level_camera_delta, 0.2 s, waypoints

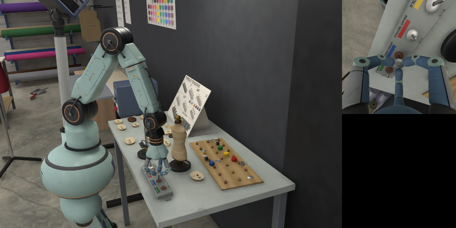R -87 724 1186, 0 100 0, 94 0 35, 20, tips 0 -19 132, 15 8 132, -16 9 132. Base. Camera 782, -2 35 94, 100 5 0

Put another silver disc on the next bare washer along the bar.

R500503500500500500485t500504497i493496496m507496496
